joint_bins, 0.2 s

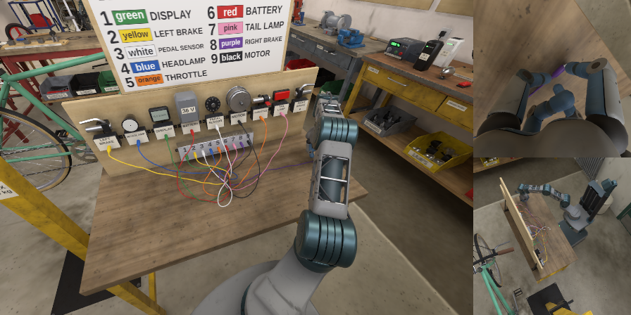R joints 73 -32 50 57 16 77 135, 447 -508 36, -10 1 -99, -97 21 10, 12, tips 0 -15 158, 45 0 157, 0 16 157, 23 0 98. Torso joints 494. Base. Head -27 43. Camera 13 125 671, 64 -33 -69, -46 -89 0

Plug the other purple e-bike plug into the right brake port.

125 132 134 124 128 130 127 19 128 128 128 128 128 128 128 128 128 128 128 128 128 128 128 128 128 128
